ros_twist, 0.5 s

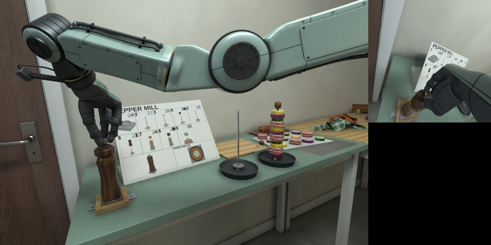R 810 136 202, 0 0 -100, 21 -98 0, 13, tips 19 41 148, 31 74 150, 7 72 149, -13 52 68. Base. Camera 404 488 325, 40 -90 -19, -92 -39 -6

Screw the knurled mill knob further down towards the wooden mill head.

twist: {linear: {x: 0.000, y: 0.000, z: 0.000}, angular: {x: 0.00, y: 0.00, z: 0.00}}
gripper: {position: 0.015}
thumb: {thumb_x: -0.010, thumb_y: -0.063, thumb_z: 0.025}
index: {index_x: 0.007, index_y: 0.042, index_z: 0.015}
middle: {middle_x: 0.000, middle_y: 0.032, middle_z: 0.014}
ring: {ring_x: 0.000, ring_y: 0.000, ring_z: 0.000}
cmd_vel: {linear: {x: 0.000, y: 0.000}, angular: {z: 0.000}}
